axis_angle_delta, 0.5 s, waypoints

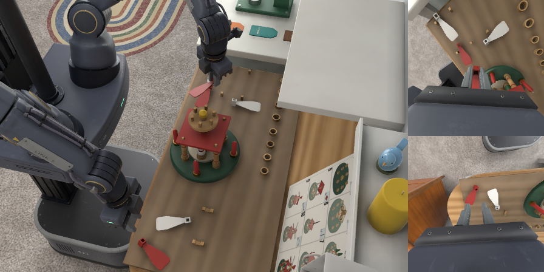R 371 -335 156, 14 0 -99, 0 100 0, 26. L 451 163 158, -3 12 -99, 78 -62 -10, 14. Base. Camera 672 -711 1106, -17 56 -81, 97 25 -3

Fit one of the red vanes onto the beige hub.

right position: 0.0 0.0 0.0
left position: -1.2 -9.9 6.1; rotation: -0.11 0.06 -0.99 52.4; gripper: 0.9
base: 0.0 0.0 0.0
